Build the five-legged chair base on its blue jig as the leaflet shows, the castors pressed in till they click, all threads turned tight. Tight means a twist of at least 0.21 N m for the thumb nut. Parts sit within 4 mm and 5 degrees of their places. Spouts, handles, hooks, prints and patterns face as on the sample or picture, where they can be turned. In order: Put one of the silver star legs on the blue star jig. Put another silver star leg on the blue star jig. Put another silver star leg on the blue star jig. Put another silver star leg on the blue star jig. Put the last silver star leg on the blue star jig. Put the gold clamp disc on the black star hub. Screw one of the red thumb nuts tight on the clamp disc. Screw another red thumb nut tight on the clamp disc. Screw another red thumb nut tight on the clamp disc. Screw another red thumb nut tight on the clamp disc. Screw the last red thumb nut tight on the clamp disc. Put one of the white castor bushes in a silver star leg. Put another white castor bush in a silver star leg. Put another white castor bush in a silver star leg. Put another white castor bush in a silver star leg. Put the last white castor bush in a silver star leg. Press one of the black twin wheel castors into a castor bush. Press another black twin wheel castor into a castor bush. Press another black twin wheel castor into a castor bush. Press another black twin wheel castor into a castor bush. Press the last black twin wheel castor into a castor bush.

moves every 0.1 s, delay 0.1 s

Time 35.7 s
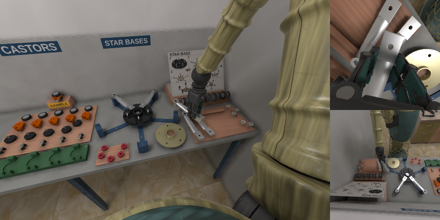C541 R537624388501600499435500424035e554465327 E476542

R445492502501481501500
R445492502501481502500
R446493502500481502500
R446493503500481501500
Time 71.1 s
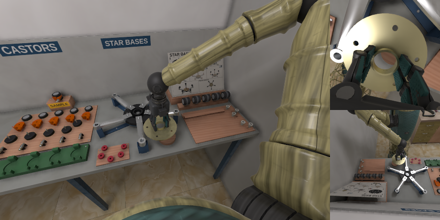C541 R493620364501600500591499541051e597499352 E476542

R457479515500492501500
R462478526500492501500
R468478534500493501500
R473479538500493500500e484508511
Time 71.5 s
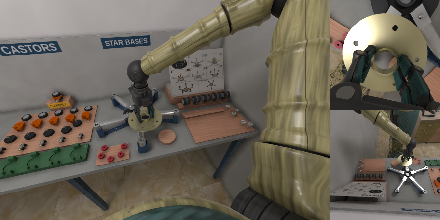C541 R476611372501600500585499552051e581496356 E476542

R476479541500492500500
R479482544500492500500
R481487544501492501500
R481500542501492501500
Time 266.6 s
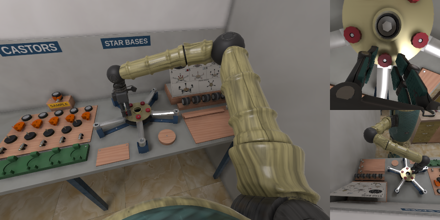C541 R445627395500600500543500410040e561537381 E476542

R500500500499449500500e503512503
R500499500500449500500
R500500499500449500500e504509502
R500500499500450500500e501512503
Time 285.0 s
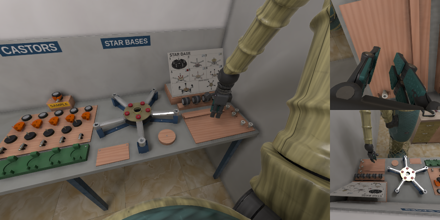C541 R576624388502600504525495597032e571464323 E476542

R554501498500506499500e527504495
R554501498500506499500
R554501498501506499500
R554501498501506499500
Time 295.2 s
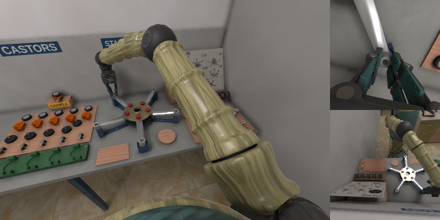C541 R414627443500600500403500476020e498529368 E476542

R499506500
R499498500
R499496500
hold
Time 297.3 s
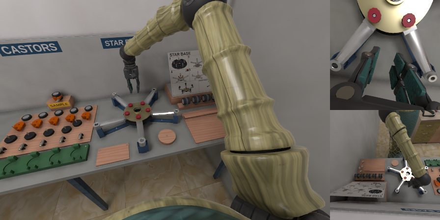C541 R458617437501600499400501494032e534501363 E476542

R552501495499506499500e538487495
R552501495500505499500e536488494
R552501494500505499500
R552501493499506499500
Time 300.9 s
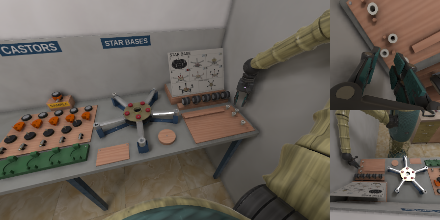C541 R622629420506600496417507556032e623494330 E476542

R501501500
hold
hold
hold
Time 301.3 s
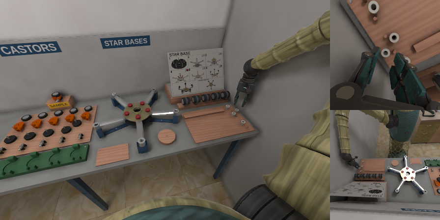C541 R622630419506600496417507556032e622494330 E476542

R499506499
R500515499
R502524499
R502527499e504514510
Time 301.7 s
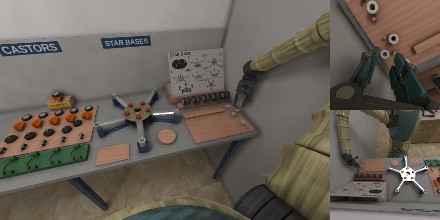C541 R623632420506600496417507556032e623496332 E476542

R500522499
R500514498
R499506499
hold
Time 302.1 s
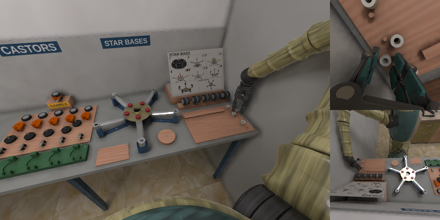C541 R623643419506600496417507556032e623501335 E476542

hold
R499498499500500500479
R500499499
hold
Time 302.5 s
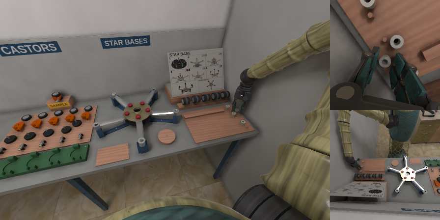C541 R623643419506600496417507556024e623501336 E476542

hold
R500499500
R499491500
R497480500
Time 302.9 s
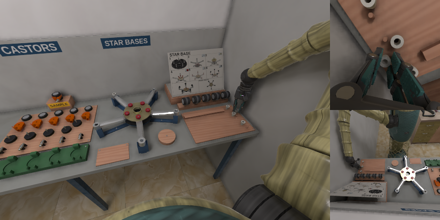C541 R623643419506600496417507556020e623501336 E476542

R490468501500498500500e497484488
R481461502500496500500e494481486
R468465503500494500500e488482492
R457474505500493500500e483486499
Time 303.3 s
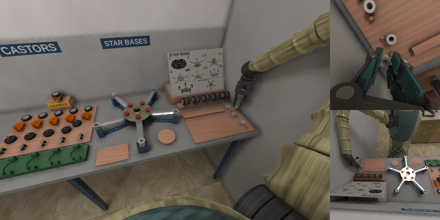C541 R617629420506600497415507552020e619492330 E476542

R451480507500492500500e481489505
R450486506500492500500e481492508
R450490506500493500500e480494510
R450492507500493501500e479496510
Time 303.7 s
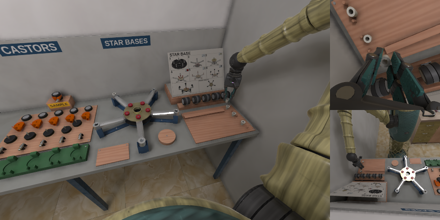C541 R599621422507600497410507543020e613488332 E476542

R450493507500492501500e479497511
R448492507500492501500e478496511
R447491506500493501500e476497512
R448492507500493500500e476498512
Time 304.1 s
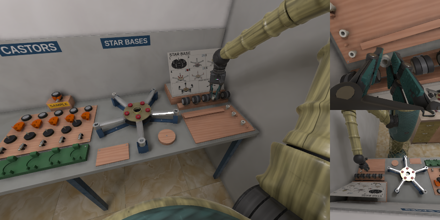C541 R577618426507600498406507532020e602486337 E476542

R449493508500492500500
R450493509500492501500
R450492509500493501500
R449491510500493501500
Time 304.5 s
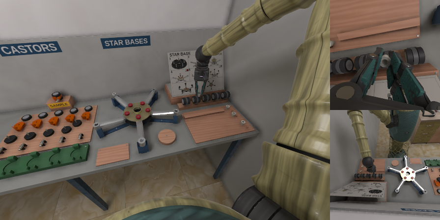C541 R552614430507600498402507520020e586485344 E476542

R450492512500492501500e475504513
R451493513500492501500e476506513
R451493515501492500500e473507514
R451492517501492500500
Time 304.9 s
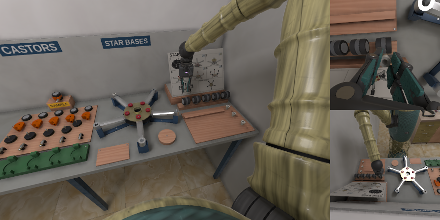C541 R532611434507600498401507509020e577486349 E476542

R452492519500493501500
R453492520500493501500
R455493523501492501500
R456493526501492500500e470518517
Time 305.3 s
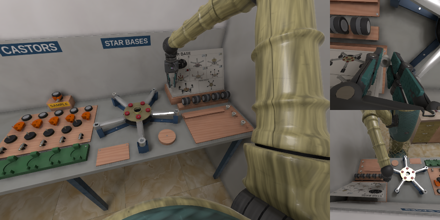C541 R508608444507600499400507496020e560492357 E476542

R457493529501493500500
R459496531500493501500
R463502529500492501500
R468508526501492500500
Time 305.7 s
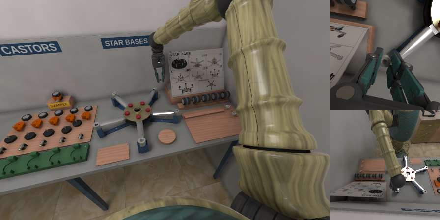C541 R492605456506600500401506486020e549500364 E476542

R478513517501494500500
R490515508501495500500
R498509503
hold
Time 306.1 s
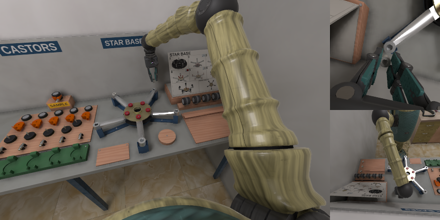C541 R482611463507600500403507476020e540510369 E476542

hold
hold
hold
hold
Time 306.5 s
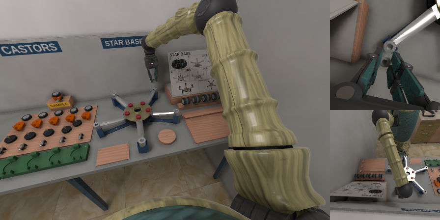C541 R482611464506600501403506476020e539510369 E476542

R500499499
hold
R500499499
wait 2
R500507495
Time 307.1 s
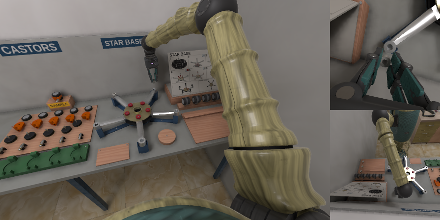C541 R482611464506600501403506476020e540510369 E476542

R499515490e506501501
R499520490e505503502
R500520492500500501500
R500516495
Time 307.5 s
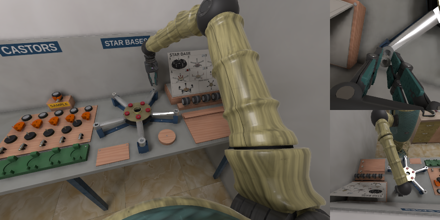C541 R482618460506600501403506476020e541510370 E476542

R499511498
R499509499
R499509500
R500509500
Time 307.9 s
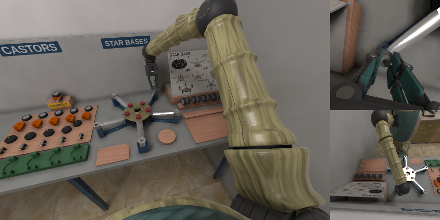C541 R482623460506600501403506476020e541512371 E476542

hold
hold
R501505499499500503500
R502504498498500506500
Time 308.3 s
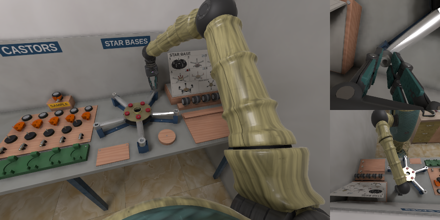C541 R482623460504600501403504476020e542512371 E476542

R502503497
hold
hold
R499509498
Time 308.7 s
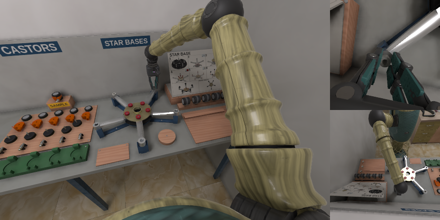C541 R482623459500600501403500476020e545512371 E476542

R500514498
R500519498
R501522498
R501519498
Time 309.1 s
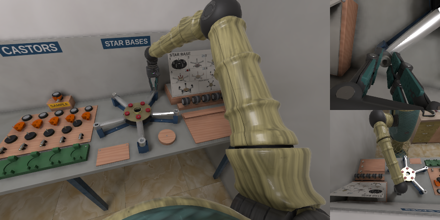C541 R482625459500600501403500476020e544513372 E476542

R501512498
R501502498
R501494498
R501492498
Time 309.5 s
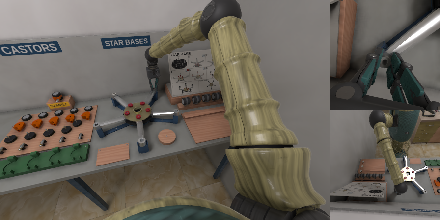C541 R482626459500600501403500476020e544513371 E476542

hold
hold
R500496498
R500501499
R500505499
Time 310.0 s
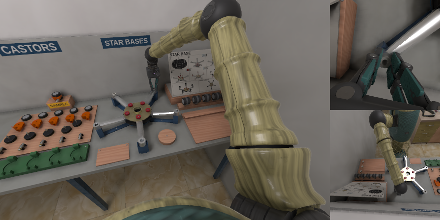C541 R482626459500600500403500476020e544514371 E476542

R500509499
R501513499e502508504
R501517499
hold
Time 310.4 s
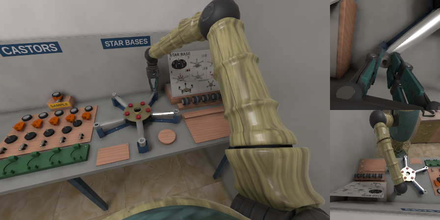C541 R482626460500600501403500476020e545515373 E476542

R501516499
R501507499
R501499499
R501497499
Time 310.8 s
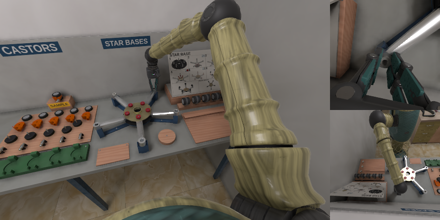C541 R482626459500600501403500476020e545514372 E476542

hold
R500497499
hold
R500497499500500500512
hold
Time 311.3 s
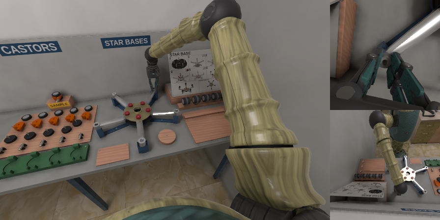C541 R482626459500600500403500476020e545514372 E476542

hold
hold
R500499500
R502492497500502500500
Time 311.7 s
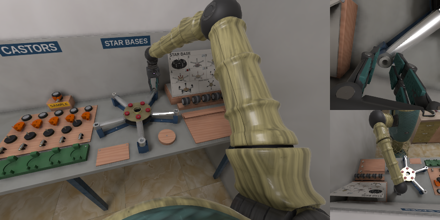C541 R482626459500600500403500476032e545514372 E476542

R507484492500506500500
R518484480500510500500
R529490468500513500500
R537495463500514500500e530468479
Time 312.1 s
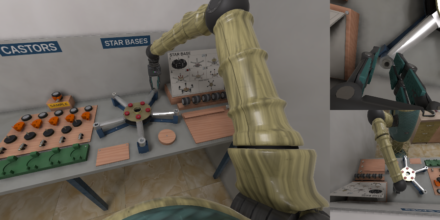C541 R488621453500600500401500487032e551503366 E476542

R539498462499514500500e530471479
R540500463499515500500e527473478
R542500466499515500500e526476478
R544500468499514499500e525478478
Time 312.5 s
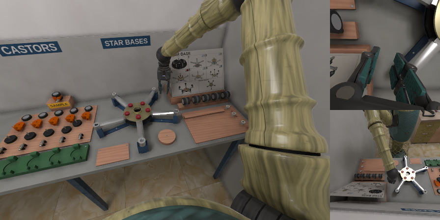C541 R503620438499600500400499507032e561493358 E476542

R547500470499515499500e525479478
R548501472500515499500e524482478
R547501475500514500500e523484478
R549500476499514500500e523486479
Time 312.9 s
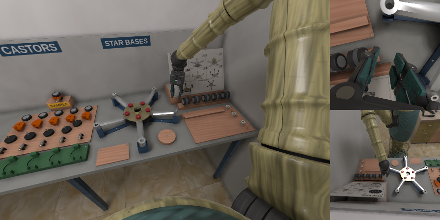C541 R526620423500600501405500531032e575482345 E476542

R550500478499515499500e523487480
R551500480499515499500
R550500481500514499500
R551500482500514499500
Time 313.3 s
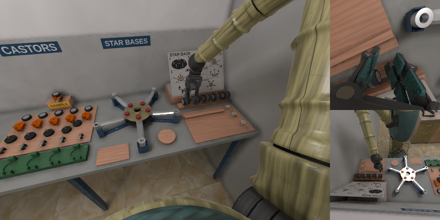C541 R545620415500600500413500549032e583478338 E476542

R552500483500514499500
R552500484499515499500e522495481
R552500485499515500500
R552501485500514500500
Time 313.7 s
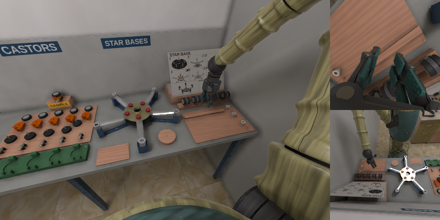C541 R571620407500600500428500569032e596474327 E476542

R552500484500514499500
R551500484500515499500e516497484
R552500485500515499500e515498485
R553503484499514499500e501495492
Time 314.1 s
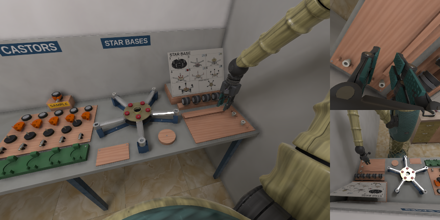C541 R591621400499600500443499582032e602473321 E476542

R552505485499514499500e489494500
R547507487500514499500e492498504
R542511487500514499500e494502508
R530515490500512499500e494505512
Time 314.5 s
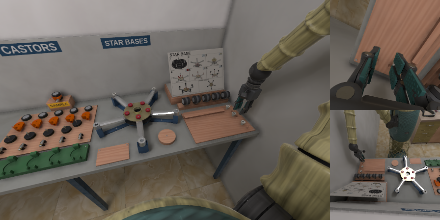C541 R616624393499600500465500594032e603473320 E476542

R516515496500509499500e497506512
R505509499500505499500e498504508
Re498501504
hold
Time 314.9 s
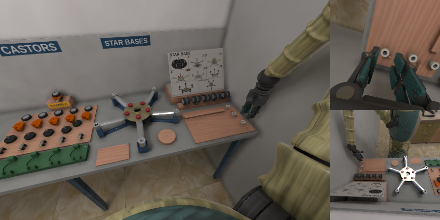C541 R622629391499600500476500597032e602474323 E476542

hold
hold
hold
R499499500
